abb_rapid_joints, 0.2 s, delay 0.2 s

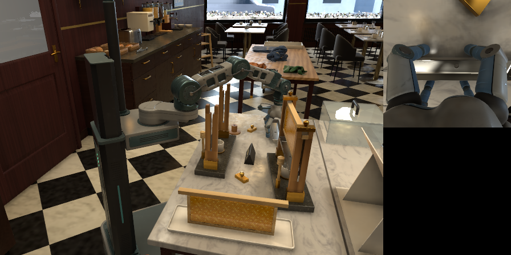R joints 42 -39 65 55 1 60 -14, 700 -143 17, 0 0 -100, 98 18 0, 108, tips 0 -64 158, 63 0 157, 0 63 158, -63 0 158. Torso joints 586. Base. Camera -338 -1296 712, 38 83 -41, 91 -42 -1
MoveAbsJ [42.0,-38.7,65.4,55.1,0.5,59.6,-13.9], vmax, fine, tool0;
g_MoveTo 107.9;
Set_thumb [0.0,-63.6,157.7];
Set_index [63.1,0.0,157.3];
Set_middle [0.0,63.3,157.8];
Set_ring [-62.9,0.0,157.8];
Set_torso [585.5];
Set_base [0.0,0.0,0.0];

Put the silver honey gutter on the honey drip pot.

MoveAbsJ [42.0,-38.8,65.4,55.2,0.5,59.5,-13.9], vmax, fine, tool0;
g_MoveTo 96.6;
Set_thumb [0.0,-56.3,157.7];
Set_index [56.3,0.0,157.4];
Set_middle [0.0,58.0,157.8];
Set_ring [-57.0,0.0,157.8];
Set_base [-0.3,0.0,0.0];
